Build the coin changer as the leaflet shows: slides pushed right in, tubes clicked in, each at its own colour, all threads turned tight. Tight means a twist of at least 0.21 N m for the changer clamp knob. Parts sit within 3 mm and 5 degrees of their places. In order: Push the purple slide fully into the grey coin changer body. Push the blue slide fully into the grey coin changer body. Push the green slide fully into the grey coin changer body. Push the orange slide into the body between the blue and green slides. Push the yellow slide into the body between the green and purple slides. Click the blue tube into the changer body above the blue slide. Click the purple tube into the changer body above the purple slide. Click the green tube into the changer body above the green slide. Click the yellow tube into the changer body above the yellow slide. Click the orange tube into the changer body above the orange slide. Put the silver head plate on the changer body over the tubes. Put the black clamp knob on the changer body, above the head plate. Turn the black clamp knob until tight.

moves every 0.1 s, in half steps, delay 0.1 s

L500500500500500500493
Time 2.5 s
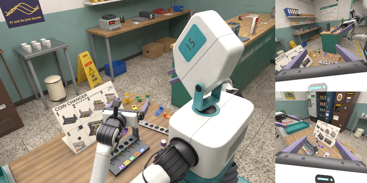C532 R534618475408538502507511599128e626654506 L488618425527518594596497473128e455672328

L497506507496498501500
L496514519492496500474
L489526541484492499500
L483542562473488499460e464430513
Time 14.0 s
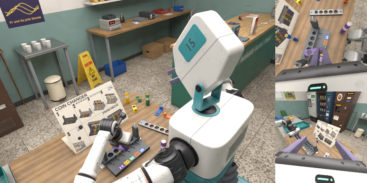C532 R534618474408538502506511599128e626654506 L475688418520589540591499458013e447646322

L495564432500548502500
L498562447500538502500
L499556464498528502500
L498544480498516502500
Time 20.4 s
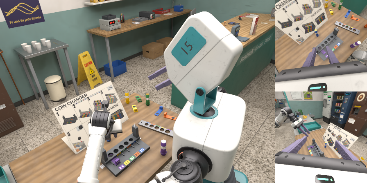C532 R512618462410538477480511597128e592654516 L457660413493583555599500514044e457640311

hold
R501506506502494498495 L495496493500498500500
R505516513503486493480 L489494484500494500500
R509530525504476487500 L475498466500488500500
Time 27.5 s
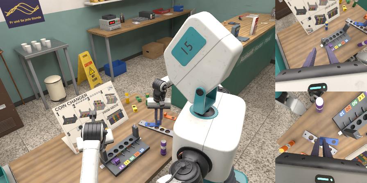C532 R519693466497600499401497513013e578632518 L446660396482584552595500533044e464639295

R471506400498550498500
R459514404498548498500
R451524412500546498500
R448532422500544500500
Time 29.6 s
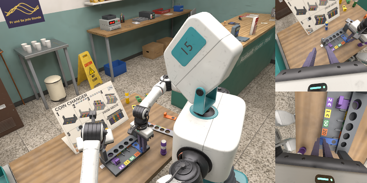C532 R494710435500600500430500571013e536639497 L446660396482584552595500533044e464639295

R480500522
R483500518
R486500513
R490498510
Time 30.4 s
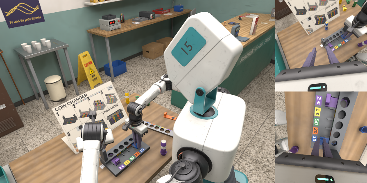C532 R488710442500600500430500571013e537638498 L446660396482584552595500533044e464639295

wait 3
R500502500502500500510
R500502500502500500509
R500500500
hold
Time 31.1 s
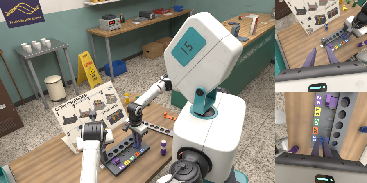C532 R488710441501600501430500571013e537638497 L446660396482584552595500533044e464639295

hold
hold
R500498500
R500486500
R500472500
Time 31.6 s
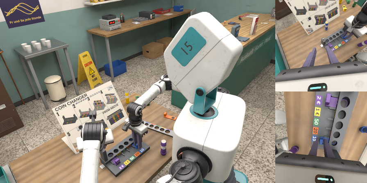C532 R488710442501600501430500571022e537638497 L446660396482584552595500533044e464639295

R507452503498506502500
R515434503496512503505
R524422508494520503500
R529416511493526503509
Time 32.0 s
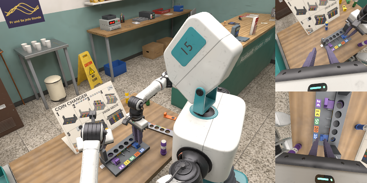C532 R489699442499600500433500575022e539633499 L446660396482584552595500533044e464639295

R531414523493534503500
R530416537493540505504
R520430561493546505500
R506450582493550505500
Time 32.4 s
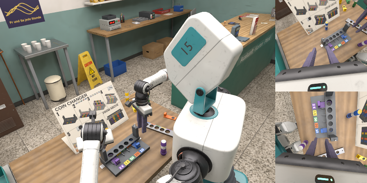C532 R495680447494600495454502589035e549626506 L446660396482584552595500533044e464639295

R494468597495550507500
R487478604497550507504
R483486605497548507500e554492518
R481492605499544506500e545494514
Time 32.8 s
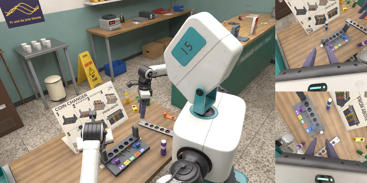C532 R494672471486599494496505600039e566623514 L446660396482584552595500533044e464639295

R480496608501544506500
R478500608501544506503
R478504606501542506500
R480506606501542506500
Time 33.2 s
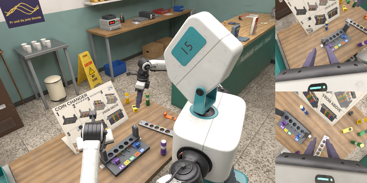C532 R490671492481598499525506597042e572624516 L446660396482584552595500533044e464639295

R482508607503544506500
R484510609505544505503
R488516608505544505500
R492522607505544503500
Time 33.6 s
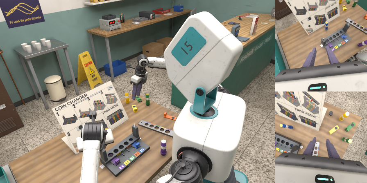C532 R486672515478597506555507583045e573625517 L446660396482584552595500533044e464639295

R498528606506544501500
R505536601506542501500
R516550593506540501500
R524560583508538498500
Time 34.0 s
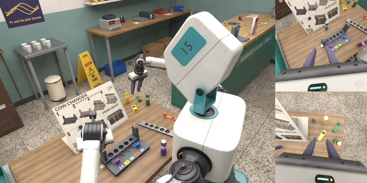C532 R485679539481597516579506560045e571627516 L446660396482584552595500533044e464639295

R528564570507532497500
R525564558505528495500
R522562549503522495500
R515556538504516497500
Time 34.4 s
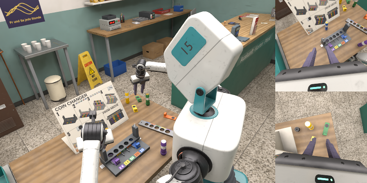C532 R491693555488596524592501538045e570632516 L446660396482584552595500533044e464639295

R507544525
R501530514
R499516504
hold
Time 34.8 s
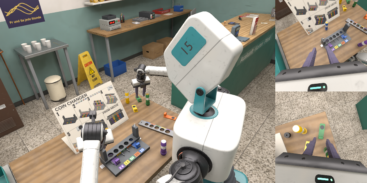C532 R493703561492596526595500531045e568636515 L446660396482584552595500533044e464639295

hold
hold
R499510504500502500500
R498524509
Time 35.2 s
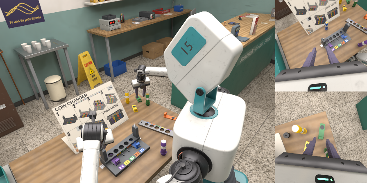C532 R492703561491596526595500531045e568636515 L446660396482584552595500533044e464639295

R496536511
R496540511
R496536509
R496528509
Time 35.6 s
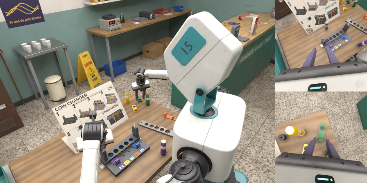C532 R492711564492596526595500531045e565639514 L446660396482584552595500533044e464639295

R497516505
hold
hold
R502500500500500500460
R500500502500500500460
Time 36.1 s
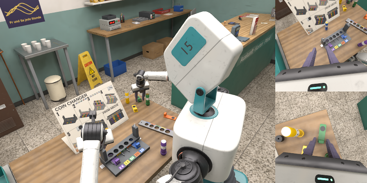C532 R491714565492596526595500531045e563641514 L446660396482584552595500533044e464639295

R500500500500500500460
R500500498500500500460
hold
hold
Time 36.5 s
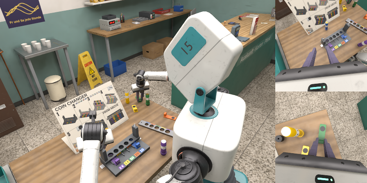C532 R491714565492596526595500531023e564641514 L446660396482584552595500533044e464639295

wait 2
R500486500
R500470498
R499454482500498502500
R497448464498496502500e526472509
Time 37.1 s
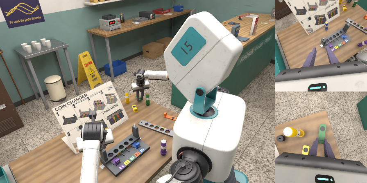C532 R491711564492596526595500531023e564640514 L446660396482584552595500533044e464639295

R498448445498492500500e529470511 Le502498498
R496450427498490500500
R496454417498488502500
R494450414496488503500
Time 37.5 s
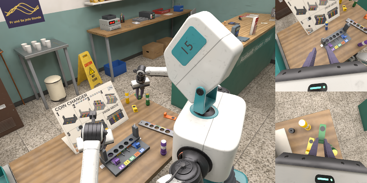C532 R491700553489596526593501536023e571634516 L446660396482584552595500533044e465638295

R494452407496488503500
R493452401496486503500
R493456401496482501500
R493456400496480501500
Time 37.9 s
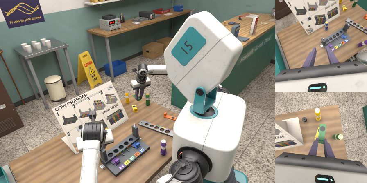C532 R490689532484596523589504545023e576631517 L446660396482584552595500533044e464638295

R493460398498476502500
R491464398498474502500
R490466396498472500500e483478495
R492470394500468500500e474480493
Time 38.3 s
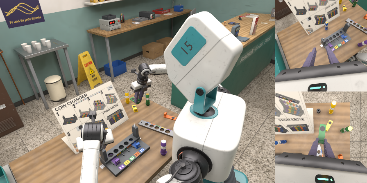C532 R489680510478596519580506560023e574628517 L446660396482584552595500533044e464638295

R492472394500464500500e470486492
R492476394500462500500e466490490
R492480394500462502500e463486487
R491486392500464502500
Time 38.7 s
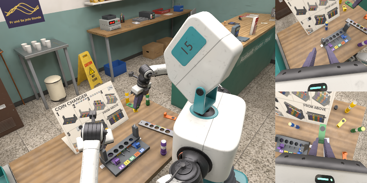C532 R487674486474596514561505579023e568624515 L446660396482584552595500533044e464638295

R491494392500470500500
R491502392500478500500
R494512393500488500500
R495522397502498500500
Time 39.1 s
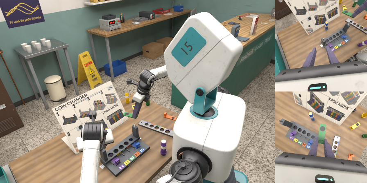C532 R486672462471595508542505591023e556622510 L446660396482584552595500533044e464639295

R497534401502508498500
R498542405502516498500
R499550411502524498500
R499556419500530498500
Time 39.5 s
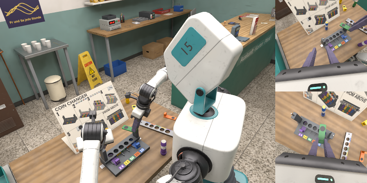C532 R485679440473596511546502589023e539621498 L446660396482584552595500533044e464639295

R500558427500530498500
R500556435500528498500
R500554445500524498500
R500552457500518500500
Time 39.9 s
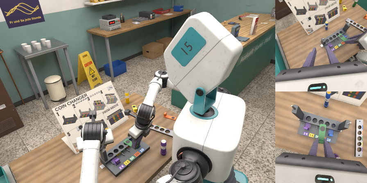C532 R486692423478596518564500576023e525626482 L446660396482584552595500533044e464639295

R503550471500512500500
R501546482500506500500
R500540492
R500530498
